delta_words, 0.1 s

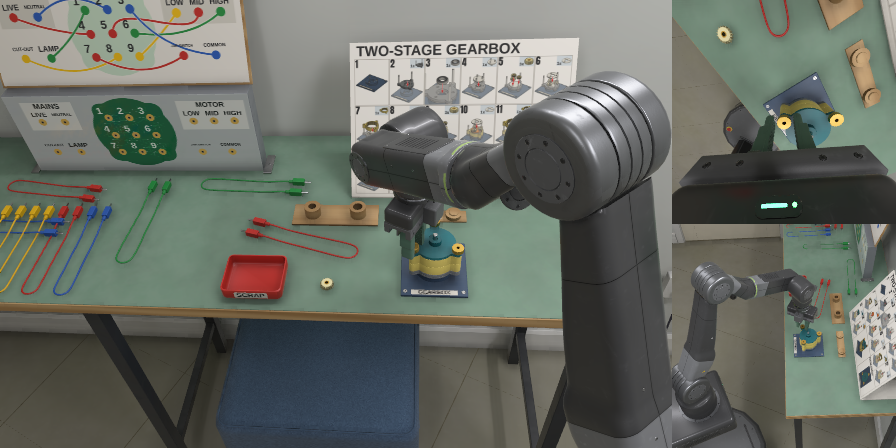R 70 768 693, 0 100 0, 53 0 85, 26. Base. Camera 861, -6 71 70, 100 8 0

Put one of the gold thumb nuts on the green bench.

R right 0 tipaway 0 close 26 B500500500
